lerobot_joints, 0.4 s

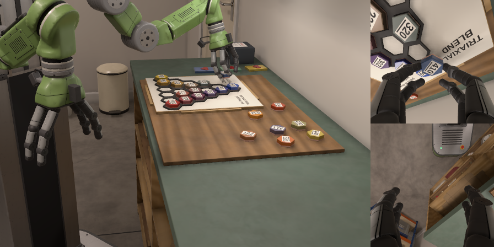R joints 7 -38 75 80 110 160 12, 392 -237 148, 0 0 -100, 0 100 0, 126, tips 18 -74 147, 18 74 147, -18 74 147, -18 -74 147. L joints 75 3 25 84 153 129 -22, 276 607 77, 34 3 -94, -7 100 1, 38, tips 18 26 147, 18 -28 147, -18 -23 146, -18 23 146. Torso joints 792. Base. Camera 1070 -756 554, -54 74 -40, 81 59 2
{"right_j1.pos": 7.4, "right_j2.pos": -38.2, "right_j3.pos": 75.1, "right_j4.pos": 80.0, "right_j5.pos": 109.7, "right_j6.pos": 159.7, "right_j7.pos": 12.3, "right_grip.pos": 100, "right_thumb_x.pos": 18.4, "right_thumb_y.pos": -73.8, "right_thumb_z.pos": 146.7, "right_index_x.pos": 18.4, "right_index_y.pos": 73.6, "right_index_z.pos": 146.7, "right_middle_x.pos": -18.4, "right_middle_y.pos": 73.6, "right_middle_z.pos": 146.7, "right_ring_x.pos": -18.4, "right_ring_y.pos": -73.6, "right_ring_z.pos": 146.7, "left_j1.pos": 74.8, "left_j2.pos": 2.5, "left_j3.pos": 24.9, "left_j4.pos": 83.6, "left_j5.pos": 152.9, "left_j6.pos": 129.2, "left_j7.pos": -21.7, "left_grip.pos": 30, "left_thumb_x.pos": 18.4, "left_thumb_y.pos": 26.4, "left_thumb_z.pos": 146.5, "left_index_x.pos": 18.4, "left_index_y.pos": -27.8, "left_index_z.pos": 146.7, "left_middle_x.pos": -18.4, "left_middle_y.pos": -23.1, "left_middle_z.pos": 145.7, "left_ring_x.pos": -18.4, "left_ring_y.pos": 22.9, "left_ring_z.pos": 145.7, "t1.pos": 792.0, "forward.pos": 0.0, "left.pos": 0.0, "turn_left.pos": 0.0}

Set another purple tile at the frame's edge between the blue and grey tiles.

{"right_j1.pos": 7.4, "right_j2.pos": -38.2, "right_j3.pos": 75.1, "right_j4.pos": 80.0, "right_j5.pos": 109.7, "right_j6.pos": 159.7, "right_j7.pos": 12.4, "right_grip.pos": 100, "right_thumb_x.pos": 18.4, "right_thumb_y.pos": -73.8, "right_thumb_z.pos": 146.7, "right_index_x.pos": 18.4, "right_index_y.pos": 73.6, "right_index_z.pos": 146.7, "right_middle_x.pos": -18.4, "right_middle_y.pos": 73.6, "right_middle_z.pos": 146.7, "right_ring_x.pos": -18.4, "right_ring_y.pos": -73.6, "right_ring_z.pos": 146.7, "left_j1.pos": 74.5, "left_j2.pos": -1.8, "left_j3.pos": 28.8, "left_j4.pos": 82.8, "left_j5.pos": 148.6, "left_j6.pos": 138.1, "left_j7.pos": -43.0, "left_grip.pos": 19, "left_thumb_x.pos": 18.4, "left_thumb_y.pos": 22.1, "left_thumb_z.pos": 145.5, "left_index_x.pos": 18.4, "left_index_y.pos": -21.1, "left_index_z.pos": 145.4, "left_middle_x.pos": -18.4, "left_middle_y.pos": -23.1, "left_middle_z.pos": 145.8, "left_ring_x.pos": -18.4, "left_ring_y.pos": 22.9, "left_ring_z.pos": 145.7, "t1.pos": 792.1, "forward.pos": 0.1, "left.pos": 0.0, "turn_left.pos": 0.0}
